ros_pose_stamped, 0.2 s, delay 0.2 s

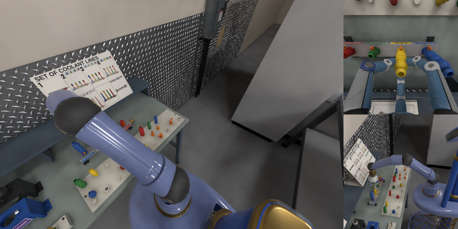R 595 69 125, 0 0 -100, 49 87 0, 24, tips 0 -20 145, 17 11 145, -17 10 144. Base. Camera -12 90 730, 43 -52 -74, -77 -64 0
pose: {position: {x: 0.5949, y: 0.0688, z: 0.1248}, orientation: {x: 0.256, y: 0.967, z: 0.001, w: 0.001}}
gripper: {position: 0.0238}
thumb: {thumb_x: 0.0000, thumb_y: -0.0197, thumb_z: 0.1448}
index: {index_x: 0.0174, index_y: 0.0108, index_z: 0.1445}
middle: {middle_x: -0.0166, middle_y: 0.0102, middle_z: 0.1445}
base: {forward: 0.0000, left: 0.0000, turn_left: 0.000}

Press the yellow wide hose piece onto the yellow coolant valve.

pose: {position: {x: 0.5945, y: 0.0691, z: 0.1262}, orientation: {x: 0.256, y: 0.967, z: 0.000, w: -0.002}}
gripper: {position: 0.0091}
thumb: {thumb_x: 0.0000, thumb_y: 0.0068, thumb_z: 0.1301}
index: {index_x: -0.0144, index_y: -0.0083, index_z: 0.1214}
middle: {middle_x: 0.0151, middle_y: -0.0082, middle_z: 0.1217}
